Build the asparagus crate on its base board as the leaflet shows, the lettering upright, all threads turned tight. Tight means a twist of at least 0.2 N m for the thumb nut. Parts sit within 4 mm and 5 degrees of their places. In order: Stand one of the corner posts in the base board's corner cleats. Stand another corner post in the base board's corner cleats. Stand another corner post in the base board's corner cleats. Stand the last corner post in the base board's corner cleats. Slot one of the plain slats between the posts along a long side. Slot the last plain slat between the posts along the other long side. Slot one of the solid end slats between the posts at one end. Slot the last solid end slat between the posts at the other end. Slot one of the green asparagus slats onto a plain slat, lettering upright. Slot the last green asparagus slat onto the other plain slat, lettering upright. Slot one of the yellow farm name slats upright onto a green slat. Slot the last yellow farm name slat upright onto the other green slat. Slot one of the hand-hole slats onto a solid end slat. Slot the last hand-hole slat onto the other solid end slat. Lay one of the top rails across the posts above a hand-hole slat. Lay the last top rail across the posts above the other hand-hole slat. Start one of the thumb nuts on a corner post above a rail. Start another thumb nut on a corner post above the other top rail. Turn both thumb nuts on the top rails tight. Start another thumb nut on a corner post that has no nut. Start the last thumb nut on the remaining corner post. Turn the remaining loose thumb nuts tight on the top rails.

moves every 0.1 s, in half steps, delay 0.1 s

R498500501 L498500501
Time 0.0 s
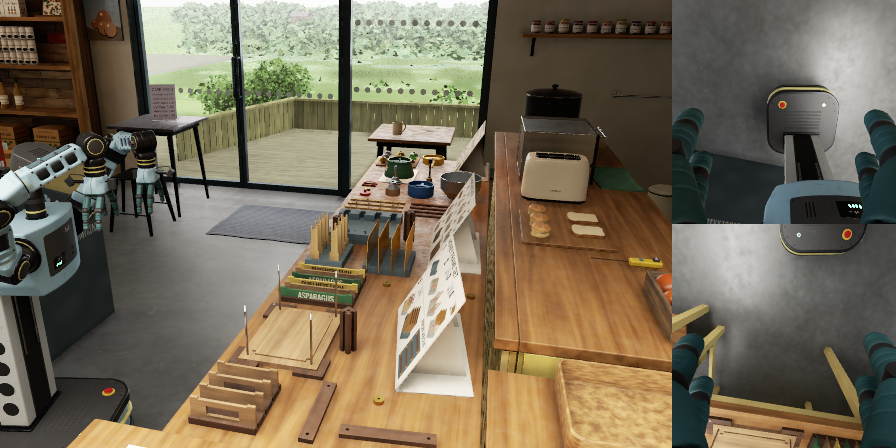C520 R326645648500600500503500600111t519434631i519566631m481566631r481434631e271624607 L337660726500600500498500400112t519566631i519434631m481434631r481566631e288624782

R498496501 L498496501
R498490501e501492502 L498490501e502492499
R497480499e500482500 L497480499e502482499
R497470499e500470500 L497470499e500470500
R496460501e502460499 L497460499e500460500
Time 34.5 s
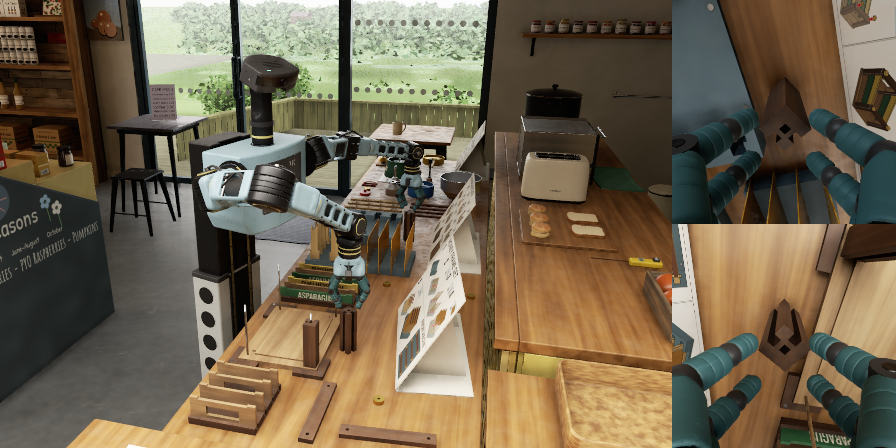C520 R506685598500600500400500504036t519474631i519526631m481526631r481474631e462592549 L572686802500600500588500453036t519526631i519474631m481474631r481526631e505617765

hold
hold
R497512499
R497526499
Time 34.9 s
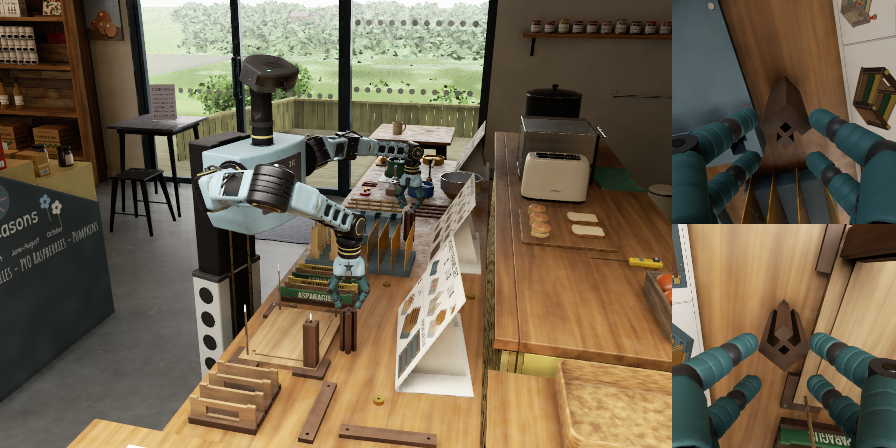C520 R506685598500600500400500504036t519474631i519526631m481526631r481474631e462592549 L571685802500600500588500453036t519526631i519474631m481474631r481526631e505617766

R497538499
R497542499
R497542499
R496538498499498498500
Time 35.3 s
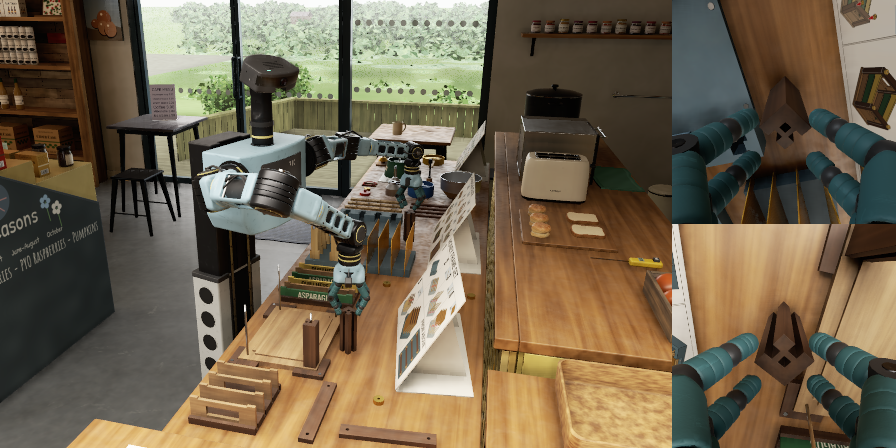C520 R506691598500600500400500504036t519474631i519526631m481526631r481474631e463595549 L572685802500600500588500453036t519526631i519474631m481474631r481526631e505617766

R497526499
hold
R497504499500500500500
Rt500506500i500495500m500495500r500506500
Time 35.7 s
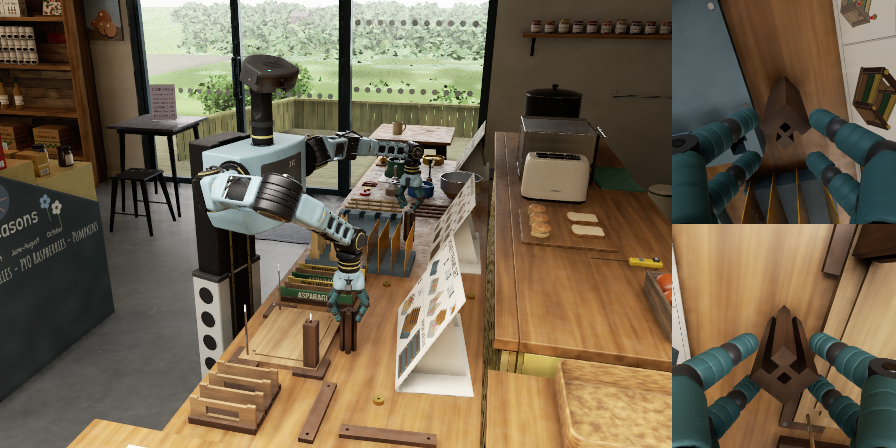C520 R506695598500600500400500503036t519474631i519526631m481526631r481474631e465597550 L571685802500600500588500453036t519526631i519474631m481474631r481526631e505617766

hold
Ri500495500m500495500r500506500
Rt500506500i500495500m500495500r500506500
Rt500506500i500495500m500495500r500506500
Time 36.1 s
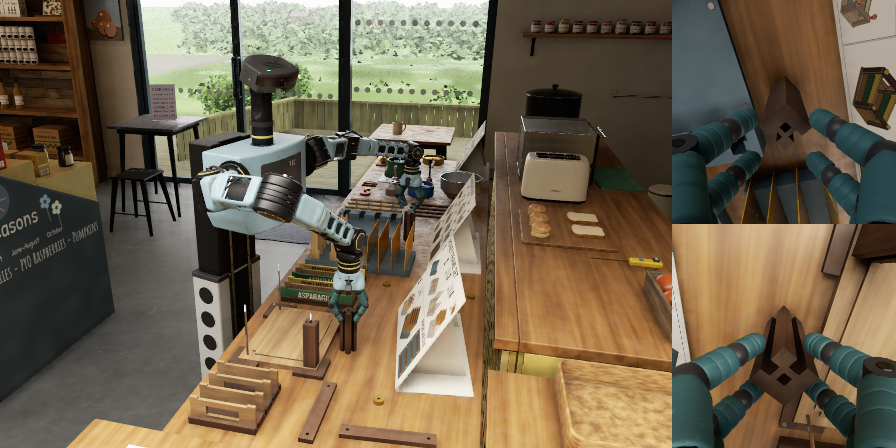C520 R506696598500600500400500503025t519480631i519521631m481521631r481479631e465597550 L571685802500600500588500453036t519526631i519474631m481474631r481526631e505617766

Rt500506500i500495500m500495500r500506500
Rt500506500i500495500m500495500r500506500
Rt500506500i500495500m500495500r500506500
Rt500501500i500495500m500497500r500506500
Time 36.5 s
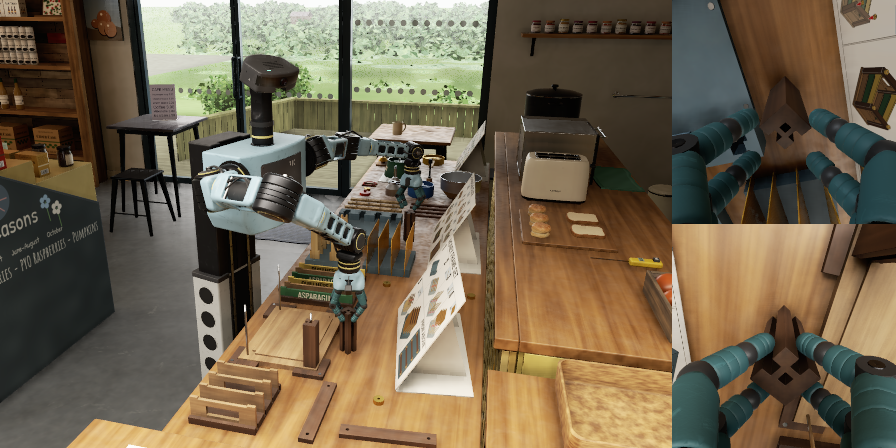C520 R506696598500600500400500503013t519486632i519516631m481516631r481485632e465597550 L571685802500600500588500453036t519526631i519474631m481474631r481526631e505617766

Rt500505498i500492497m500493497r500507497
Rt500509495i500485493m500485493r500514493
Rt500514493i500480490m500480490r500519490
Rm500482492
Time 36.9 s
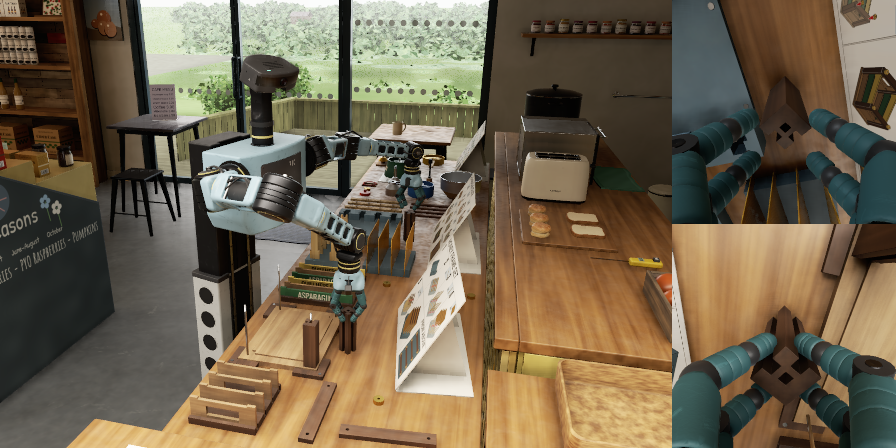C520 R506696598500600500400500503010t519488631i519515631m481514630r481488631e465597550 L571685802500600500588500453036t519526631i519474631m481474631r481526631e505617766

Rr500517492
Rt499511495
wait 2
R497482499 L498510497500502500500
R497462499 L498524497
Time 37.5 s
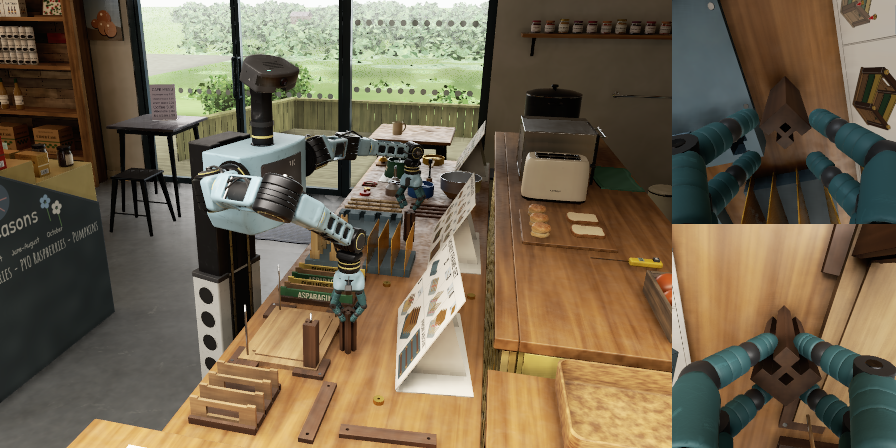C520 R506696598500600500400500503010t519488630i519515631m481513630r481489631e465597550 L571686802500600500588500453036t519526631i519474631m481474631r481526631e505617766

R497436499 L498536497
R498418501 L496542498499502498500
R497420499 L496540498
R497434499 L494536499
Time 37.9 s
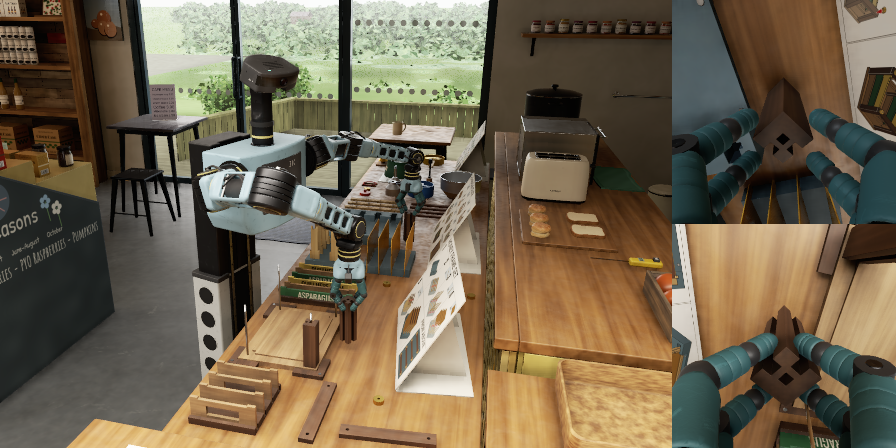C520 R506685598500600500400500503010t519488630i519514631m481513630r481489631e462593549 L572692802500600500588500452036t519526631i519474631m481474631r481526631e507617765

R497460499 L497522499
R497480499
hold
Lt500495500i500505500m500505500r500496500
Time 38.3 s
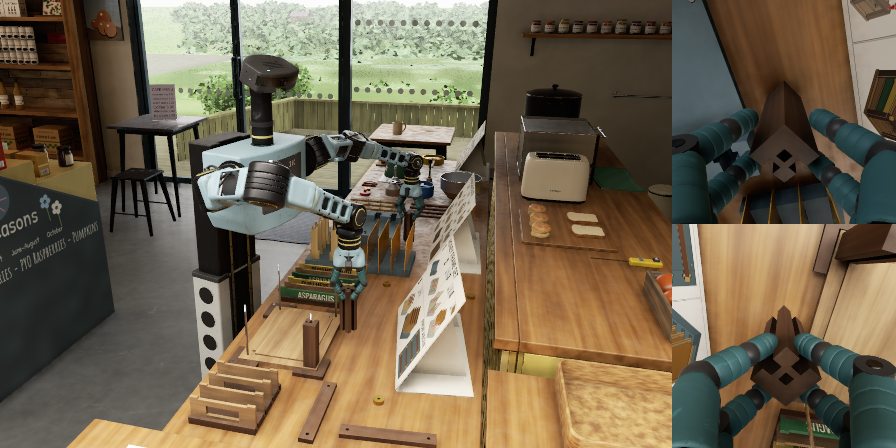C520 R506679598500600500400500503010t519488630i519514631m481513630r481489631e459589548 L572696802500600499587500451036t519526631i519474631m481474631r481526631e509617764

hold
Lt500495500i500505500r500496500
Lt500495500i500505500m500505500r500496500
Lt500495500i500505500m500505500r500496500
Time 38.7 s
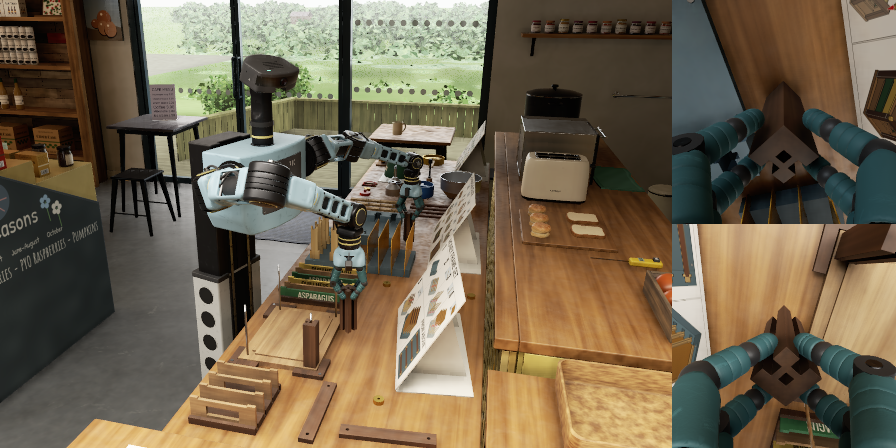C520 R506679598500600500400500503010t519488630i519514631m481513630r481489631e459589548 L572696802500600499587499451026t519521631i519479631m481478631r481522631e509617764

Lt500495500i500505500m500505500r500496500
Lt500495500i500505500m500505500r500496500
Lt500495500i500505500m500505500r500496500
Lt500495500i500505500m500505500r500496500
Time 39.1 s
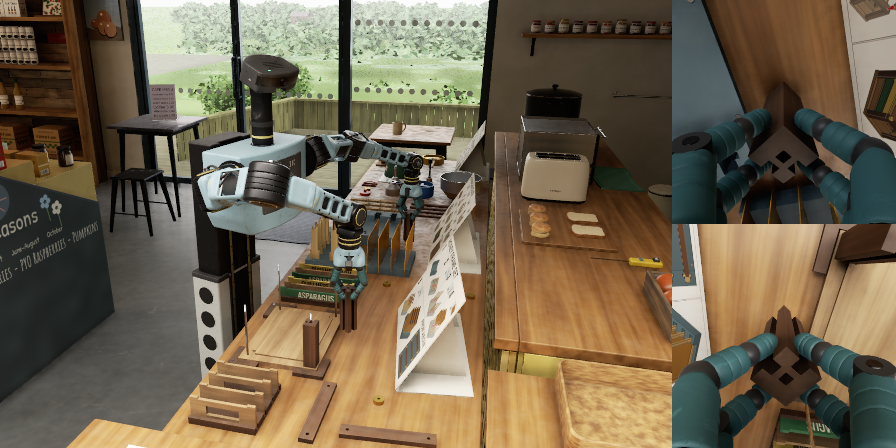C520 R506679598500600500400500503010t519488630i519514631m481513630r481489631e459589548 L572696802500600499587499451014t519515631i519484631m481484631r481518631e509617764

Lt499500500i500505500m500505500r500496501
Lt500499499i500501499m500501499r500499500
Lt500494497i500508496m500508496r500493497
Lt500488495i500514493m500515493r500485493
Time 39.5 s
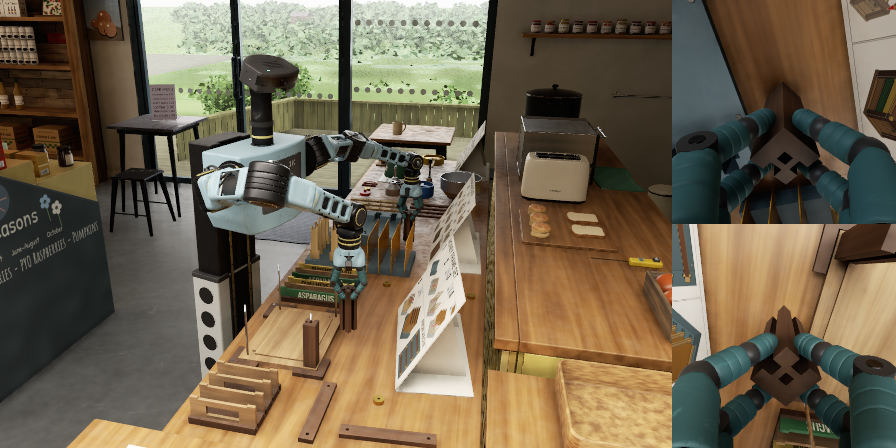C520 R506679598500600500400500503010t519488630i519514631m481513630r481489631e459589548 L572696802500600499587499451011t519513631i519486631m481486631r481516632e509617764

Lt500486494i500519491m500520491r500481491
Li500517492
Lt499490496i500516493
Lr500481492
hold
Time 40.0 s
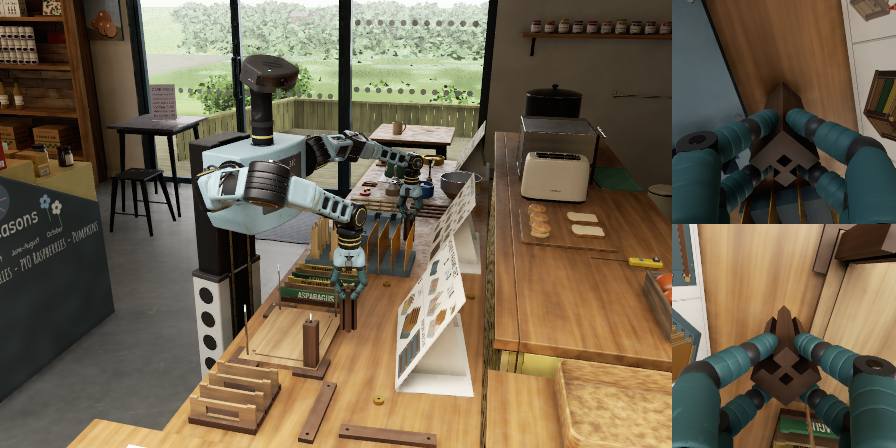C520 R506679598500600500400500503010t519488630i519514631m481513630r481489631e459589548 L572696802500600499587499451004t519509630i519489630m481487630r481515630e509617764

hold
L495478496
L495456496
Ri501480490m501484493r501516492 L494422492
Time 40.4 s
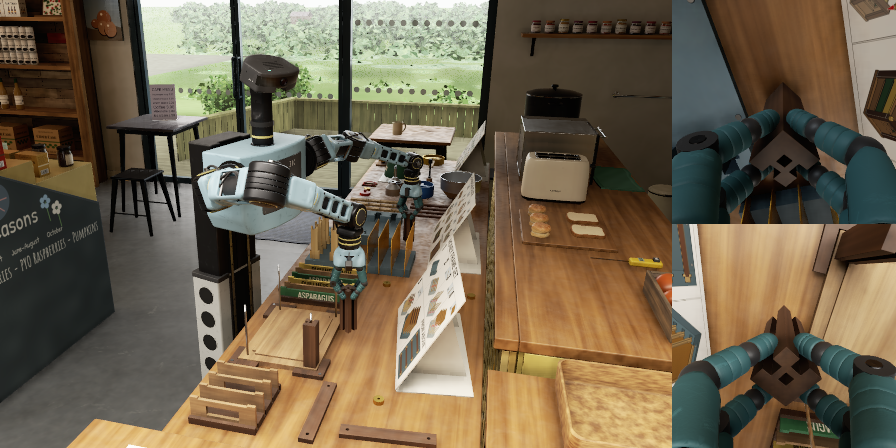C520 R506679598500600500400500503010t519488630i519514631m481513630r481489631e459589548 L572695802500600499587500451004t519509630i519489630m481487630r481515630e509617764

L494394487
L492374477
L489366462
L484372441
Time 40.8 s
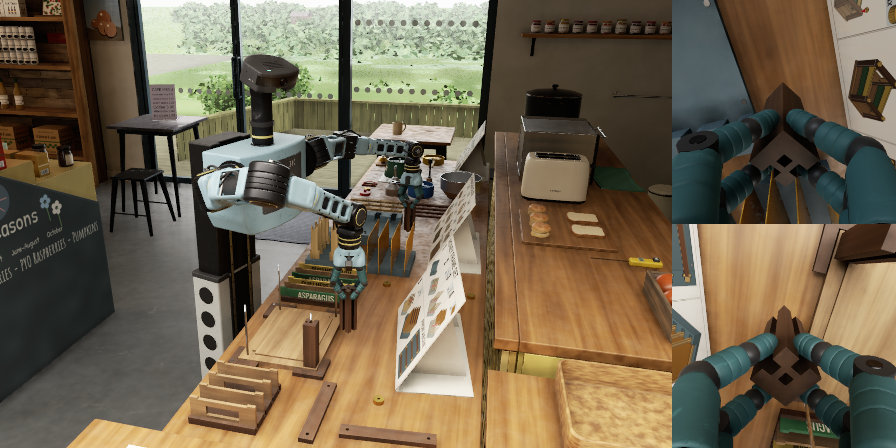C520 R506679598500600500400500503009t519488630i519514631m481513630r481489631e459589548 L572681800501600499587499451004t519509630i519489630m481487630r481515630e502616767

L479382422
L476404400
L472424384e464508507
Re503494505 L472448369e470504506
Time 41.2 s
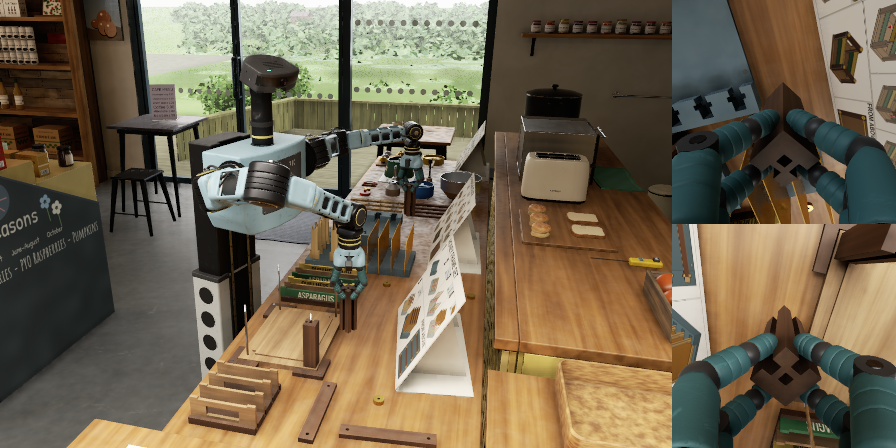C520 R506679598500600500400500503009t519488630i519514631m481513630r481489631e459589548 L569662789501600500587499451004t519509630i519489630m481487630r481515630e495615769

L469464362e475498505
L468478357e483488504
L468484357e486478505
L469486354e503484501
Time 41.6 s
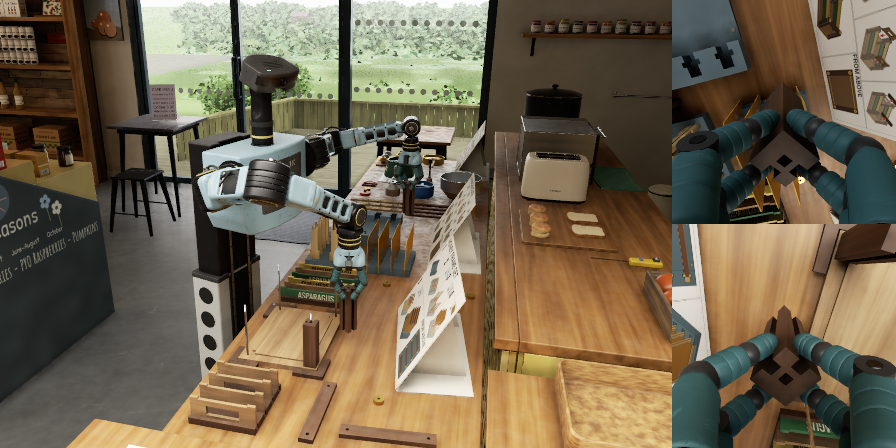C520 R506679598500600500400500503009t519488630i519514631m481513630r481489631e460589548 L565655768501600501587499451004t519509630i519489630m481487630r481515630e489615770

L468488353497500502500t499491497i500514494r500481491e513492498
L468488353
L469488354
L467488355
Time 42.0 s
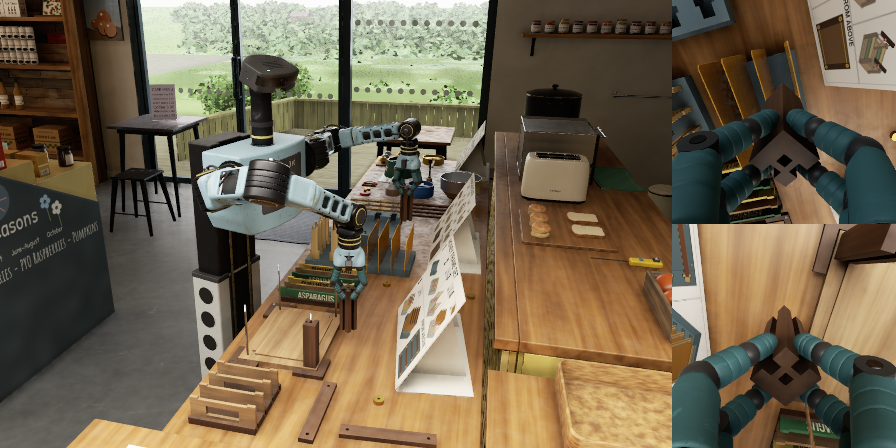C520 R506679598500600500400500503009t519488630i519514631m481513630r481489631e460589548 L561653744501600501588500452004t519509630i519489630m481487630r481515630e490613770

L469486354
L466486354
L468488353
L467488355
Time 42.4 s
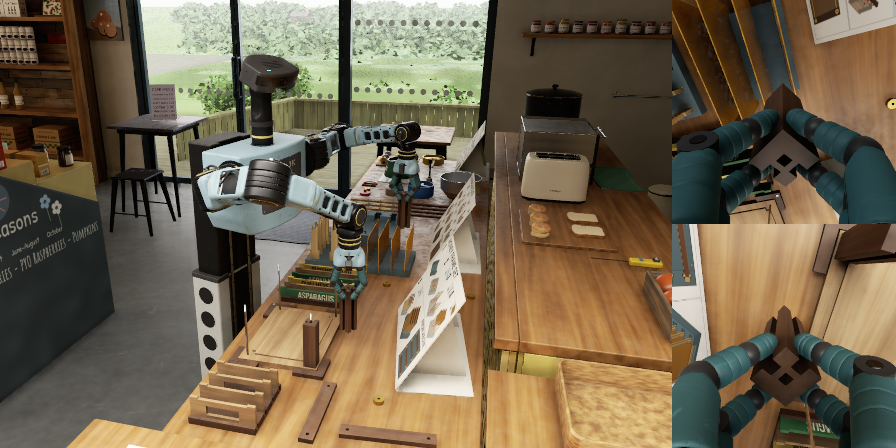C520 R506679598500600500400500503009t519488630i519514631m481513630r481489631e460589548 L556651721501600501588500452004t519509630i519489630m481487630r481515630e498611769

L467488355
L467488355
L467490355
L466498354
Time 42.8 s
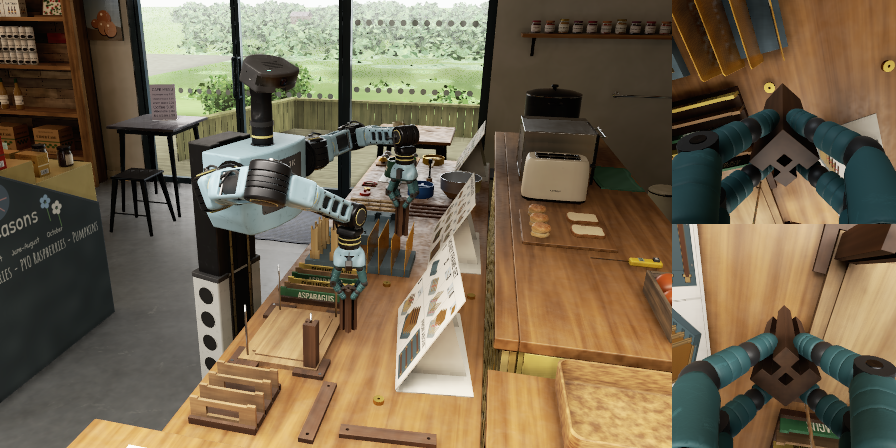C520 R506679598500600500400500503009t519488630i519514631m481513630r481489631e460589548 L552649698501600501588500452004t519509630i519489630m481487630r481515630e512608762

L467512355e601480410
L469536364e590484408
L471560379e576494410
Ri501480490m501484493r501516492 L477586405e558508425
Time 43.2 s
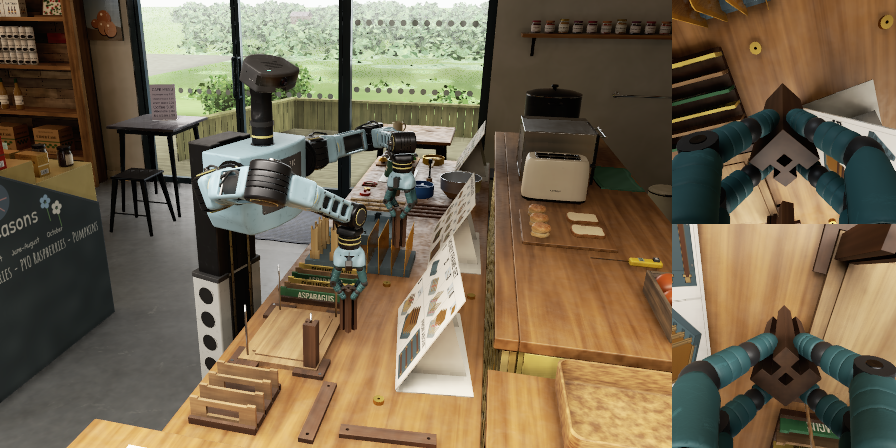C520 R506679598500600500400500503009t519488630i519514631m481513630r481489631e460588548 L547651675500600501587500452004t519509630i519489630m481487630r481515630e529605749

Ri501480490m501484493r501516492 L482600430e541520443
Ri501480490m501484493r501516492 L486594458e524522464
Ri501480490m501484493r501516492 L491574480m500519491r500480490
Ri501480490m501484493r501516492 L493544493
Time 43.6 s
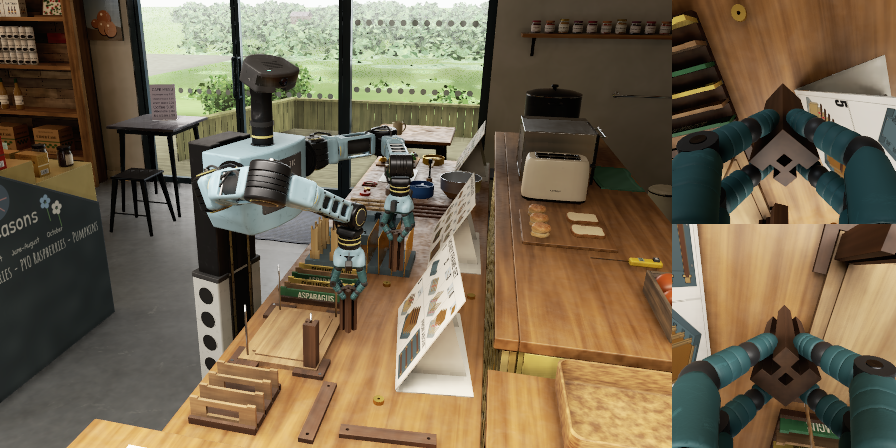C520 R506679598500600500400500503009t519488630i519514631m481513630r481489631e460588548 L544665662500600501587500452004t519509630i519489630m481487630r481515630e537607738

Ri501480490m501484493r501516492 L496522498
Ri501480490m501484493r501516492
Ri501480490m501484493r501516492
Ri501480490m501484493r501516492
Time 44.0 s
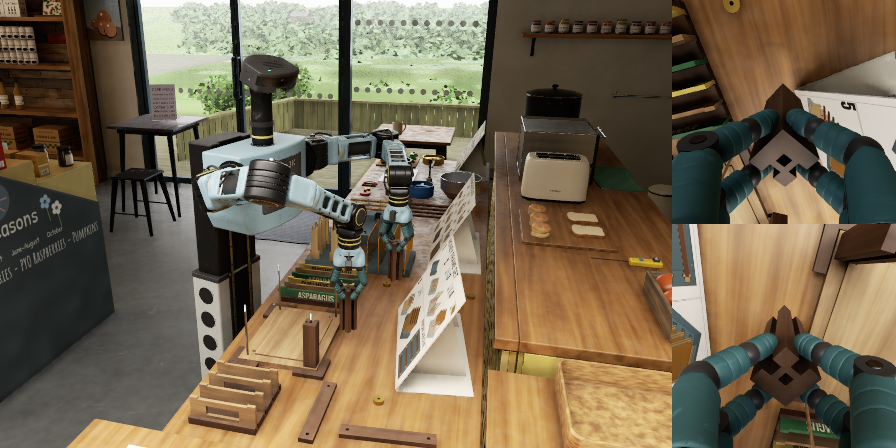C520 R506679598500600500400500503009t519488630i519514630m481513630r481489631e460588548 L544671661500600500587500452004t519509630i519489630m481487630r481514630e538609737

Ri501480490m501484493r501516492
Ri501480490m501484493r501516492
Ri501480490m501484493r501516492
Ri501480490m501484493r501516492 L497498502
Ri501480490m501484493r501516492
Ri501480490m502484493r501516492
Ri501480490m502484493r502516492
Ri501480490m502484493r502516492
Ri502480490m502484493r502516492
Ri502480490m502484493r502516492
Ri502480490m502484493r502516492 B497499500
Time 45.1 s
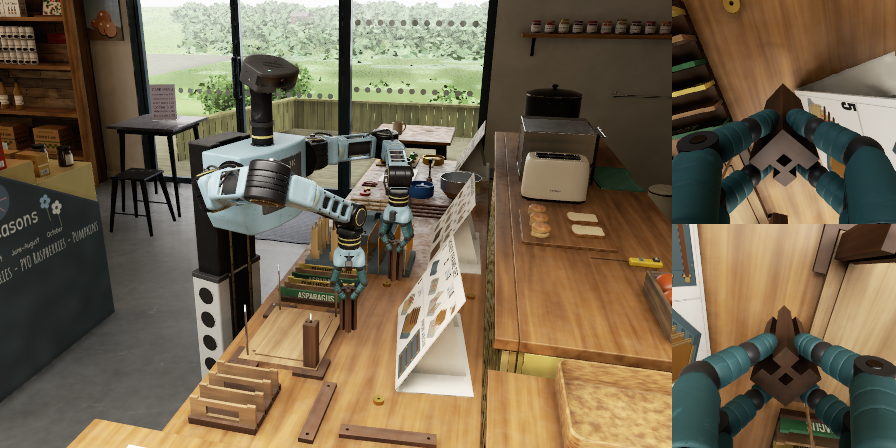C520 R506679598500600500400500503009t519488630i519514630m481513630r481489630e460588548 L544671661500600500587500452004t519509630i519489630m481487630r481514630e537609737

Ri502480490m502484494r502516493 B488497500
Ri502480490m502484494r502516493 L496498501 B475493501
Ri502480490m502484494r502516493 B463489501
Ri502480490m502484493r502517492 B453487501
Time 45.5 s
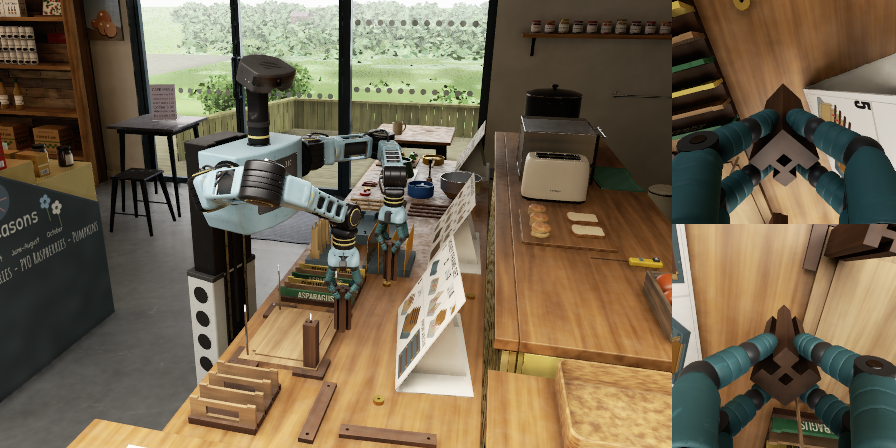C520 R500679600499600500400499503009t519488630i519514630m481513631r481489631e455588550 L538672663500600500588500452004t519509630i519489630m481487630r481514630e532609739

Ri502480490m502485493r502517492 B445485501
Ri502480490m502485493r502517492 B440483501
Rt499511496i502480490m502485493r502517492 B439483501
Ri502480490m502485493r502517492 B441484501
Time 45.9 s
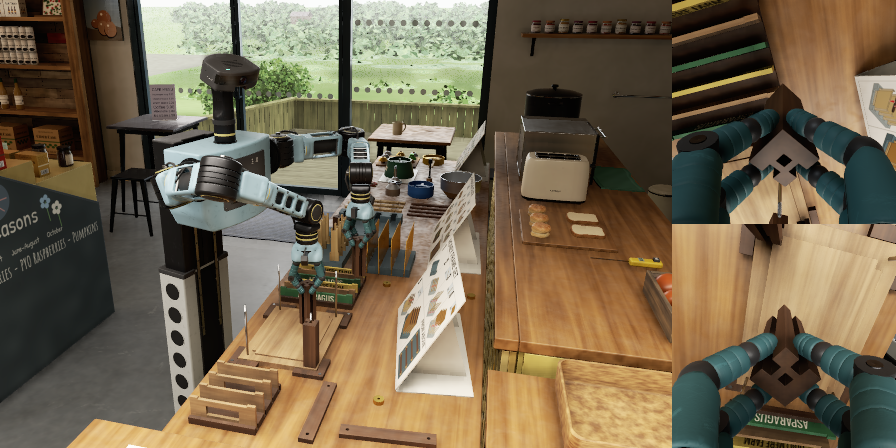C520 R475679606500600500400500503009t519488630i519514630m481513630r481488631e432588555 L512671670500600500588500452004t519509630i519489630m481487630r481514630e509609745

Ri502480490m502485493r502517492 B445485501
Ri502480490m502485493r502517492 B453486501
Ri502480490m502485494r502517492 B463489501
Ri502480490m502485494r502517492 B475493501
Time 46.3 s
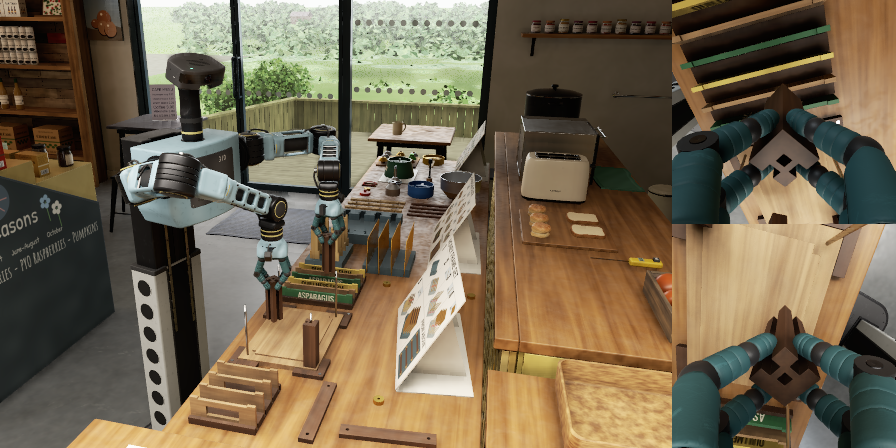C520 R452678612500600500400500502010t519488631i519514630m481513630r481488631e409589561 L490671676500600500588499452004t519509630i519489630m481487630r481514630e485609751

Rt499512495i502480490m502485494r502517492 B488497500
Ri502480490m502485493r502517492
Ri502480490m502485493r502517492
Ri502480490m502485493r502517492
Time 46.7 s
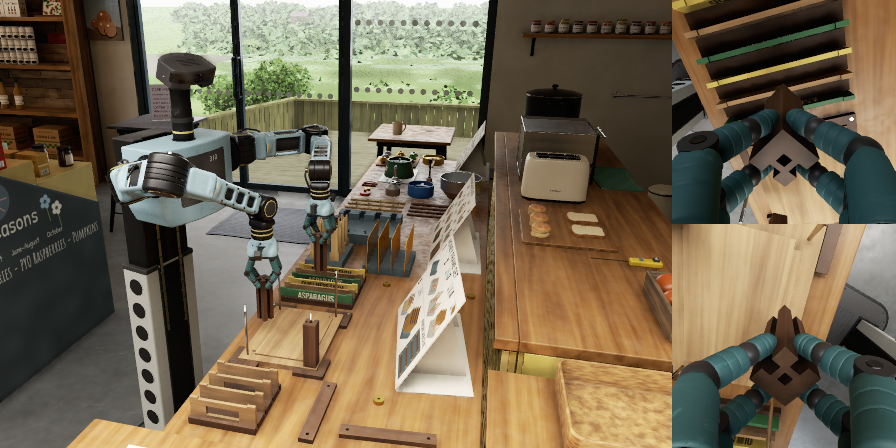C520 R448679613500600500400500502010t519488631i519514630m481513630r481488631e402589563 L486671677500600500588500452004t519509630i519489630m481487630r481514630e478609752

Ri502480490m502485493r502517492
Ri502480490m502485493r502517492
Ri502480490m502485493r502517492
Ri502480490m502485494r502517492
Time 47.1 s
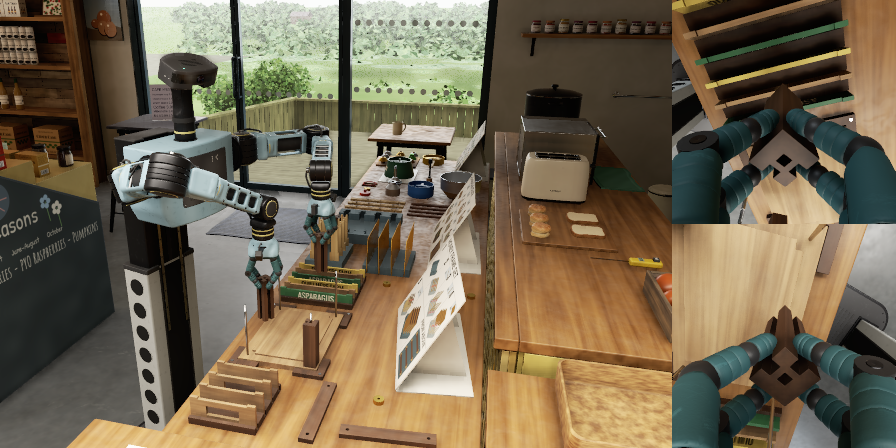C520 R448679613500600500400500502010t519488631i519514630m481513630r481488631e402588563 L485671677500600500588500452004t519509630i519489630m481487630r481514630e479609753

Ri502480490m502485494r502517492
Ri502480490m502485494r502517492
Ri502480490m502485493r502517492
Ri502480490m502485493r502517492 Li500513495
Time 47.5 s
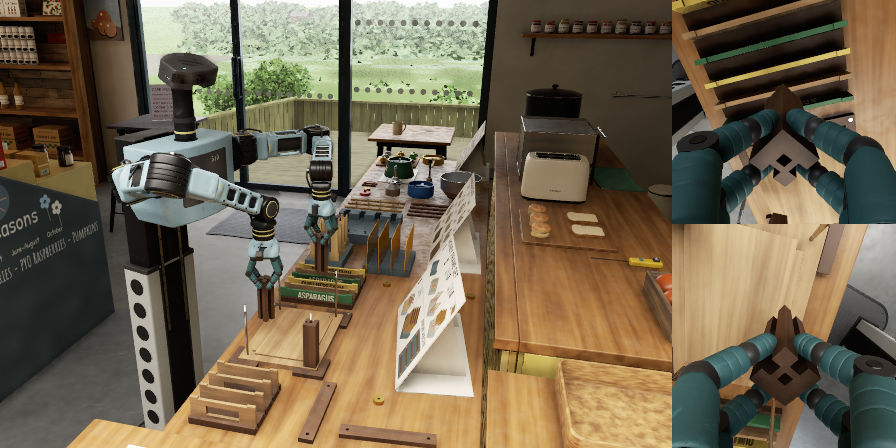C520 R448679613500600500400500502010t519488631i519514630m481513630r481488631e402589563 L486671677500600500588500452004t519509630i519489630m481487630r481514630e479609753

Ri502480490m502485493r502517492
R497498499i502480490m502485493r502517492
R498484497500494500500i502480490m502485493r502517492
R496464493500486500500i502480490m502485494r502517492
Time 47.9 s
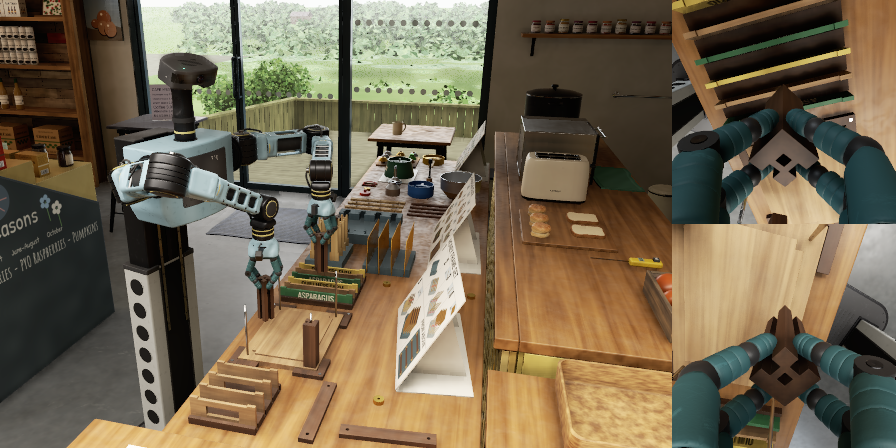C520 R448679613500600500400500502010t519488631i519514630m481513630r481488631e402588563 L486671677500600500588500452004t519509630i519489631m481487631r481514630e479609753

R490438482500462500500i502480490m502485494r502517492
R485420471500432500500i502480490m502485494r502517492
R480414460500404500500i502480490m502485493r502517492
R479418451500388500500i502480490m502485493r502517492
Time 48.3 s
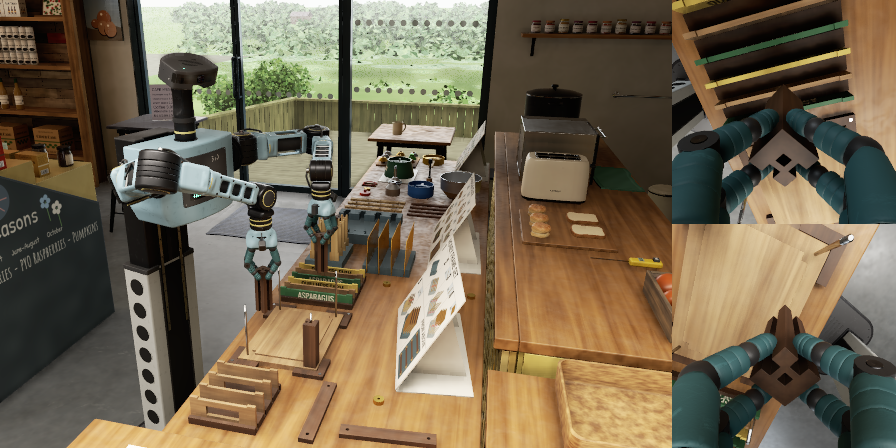C520 R447669610500600500402500478010t519488631i519514630m481513630r481489631e398586561 L486671677500600500588500452004t519509630i519489631m481487631r481514630e479609753

R477426448500382500500i502480490m502485493r502517492e437494471
R477432445498378501500i502480490m502485493r502517492e439496474
R477438448498378501500i502480490m502485494r502517492e443502476
R477444448498376501500i502480490m502485494r502517492e447506478
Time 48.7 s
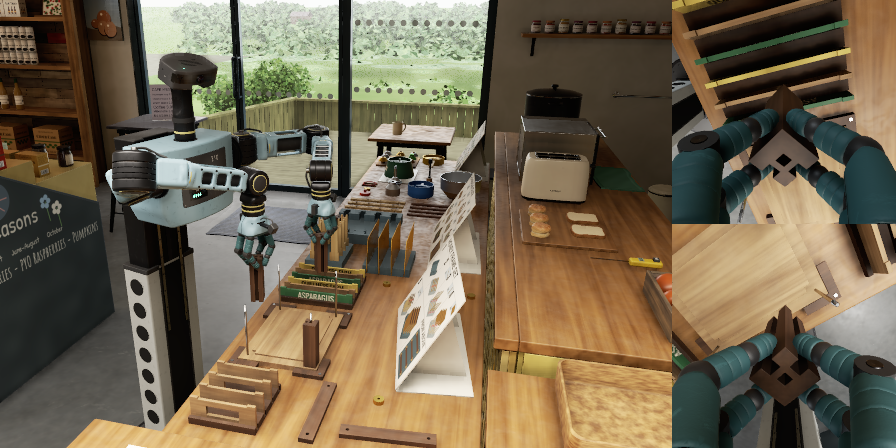C520 R444657601501600500436501423010t519488631i519514630m481513630r481488631e387584555 L486671677500600500588500452004t519509630i519489631m481487631r481514630e479609753

R477450448498378501500i502480490m502485494r502517492e448510480
R479454447498378501500i502480490m502485493r502517492e452512482
R479466447498382501500i502480490m502485493r502517492e456516484
R479480451498386501500i502480490m502485493r502517492e461520485
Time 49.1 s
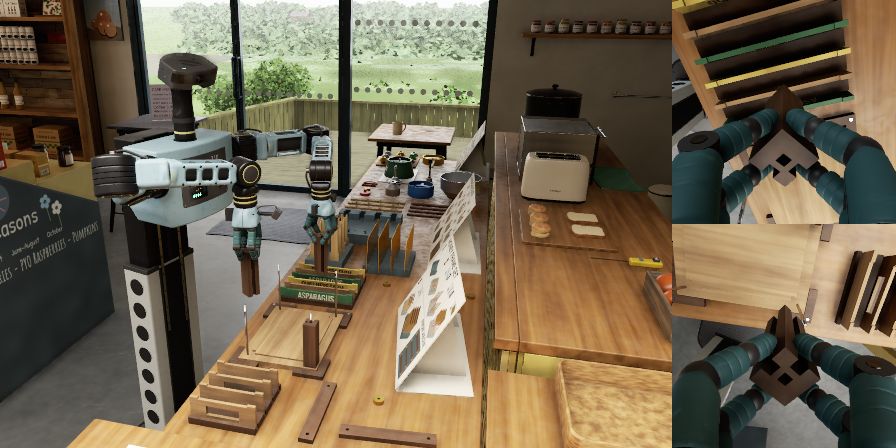C520 R441649593501600500500500400010t519488631i519514630m481513630r481489631e377586552 L486671677500600500588500452004t519509630i519489631m481487631r481514630e479609753

R483502461498408501500i502480491m502485494r502517492e472522487
R486520473498436501500i502480491m502485494r502517492e484520491
R493524486500464500500i502480491m502485494r502517492
Ri502480490m502485493r502517492 Lt499493497i500514494
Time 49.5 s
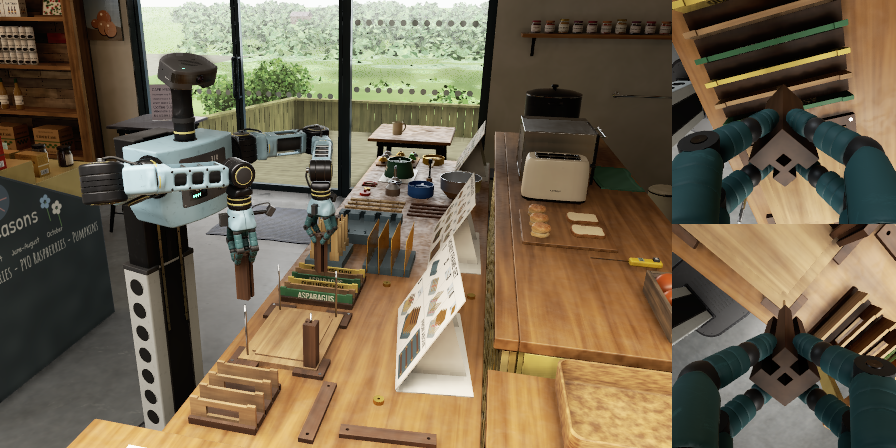C520 R438649587501600500547500412010t519488631i519514630m481513630r481489631e371589549 L486671677500600500588500452004t519509630i519489631m481487631r481514630e479609753

R497506499500494500500i502480490m502485493r502517492
Ri502480490m502485493r502517492
Ri502480491m502485494r502517492
Ri502480491m502485494r502517492
Ri502480491m502485494r502517492
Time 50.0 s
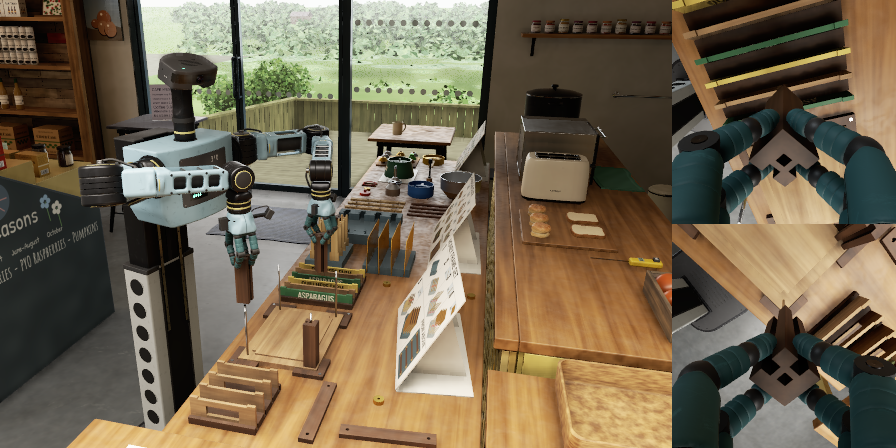C520 R438651586500600500551500414010t519488631i519514630m481513630r481489631e371590549 L486671677500600500588500452004t519509630i519489630m481487631r481514630e479609753

Ri502480490m502485493r502517492
Ri502480490m502485493r502517492
Ri502480490m502485493r502517492
Ri502480491m502485494r502517492
Ri502480491m502485494r502517492
Ri502480491m502485494r502517492
Ri502480491m502485494r502517492
Ri502480490m502485493r502517492
R497502502i502480490m502485493r502517492
R495506503i502480490m502485493r502517492
R495512503501500502500i502480491m502485494r502517492
R495514503i502480491m502485494r502517492
